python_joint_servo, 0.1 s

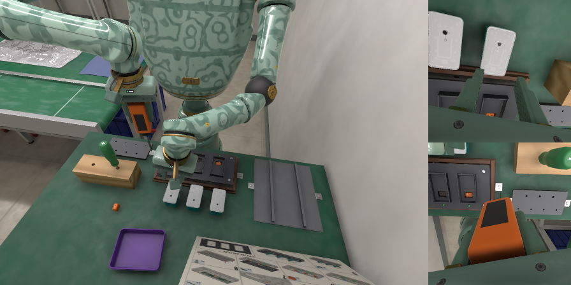R joints 89 37 -104 128 -131 95 55, 322 -127 241, 0 0 -100, 14 -99 0, 42. L joints 41 0 -53 72 72 -108 78, 434 -35 99, -3 -18 -98, -13 -97 19, 42. Torso joints 451. Base. Camera 736 70 636, -64 3 -76, -2 100 5
right.servo_j([1.562, 0.653, -1.811, 2.235, -2.285, 1.663, 0.965])
right.gripper.move(0.042)
left.servo_j([0.713, -0.004, -0.933, 1.263, 1.263, -1.892, 1.361])
left.gripper.move(0.042)
torso.move(0.451)
base.move(0.000, 0.000, 0.000)

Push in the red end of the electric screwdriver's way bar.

right.servo_j([1.526, 0.564, -1.768, 2.184, -2.304, 1.700, 1.138])
right.gripper.move(0.032)
left.servo_j([0.643, 0.079, -0.864, 1.408, 1.350, -1.840, 1.310])
left.gripper.move(0.038)
torso.move(0.450)
